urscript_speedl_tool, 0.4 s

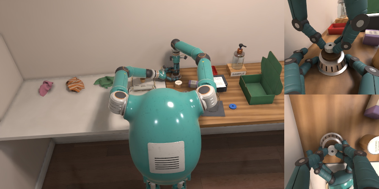R 167 1160 1602, 1 100 -1, 3 -1 -100, 15, tips 0 -17 144, 12 15 145, -12 16 146. L 161 1198 1599, 92 31 25, 22 14 -97, 80, tips 0 43 144, 12 -69 147, -12 -39 146. Base. Camera 1216, -5 65 76, 100 8 0

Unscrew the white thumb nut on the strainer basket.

speedl(in_tool([-0.001, -0.001, 0.000, 0.01, 0.01, -0.59]), a=5) # right
rq_move(253) # right
set_thumb([0.000, 0.000, 0.000]) # right
set_index([0.000, 0.000, 0.000]) # right
set_middle([0.000, 0.000, 0.000]) # right
speedl(in_tool([-0.001, -0.001, 0.002, 0.00, 0.00, 0.00]), a=5) # left
rq_move(125) # left
set_thumb([0.000, -0.015, 0.008]) # left
set_index([0.000, 0.000, 0.000]) # left
set_middle([0.000, -0.005, 0.004]) # left
set_base([0.000, 0.000, 0.000])
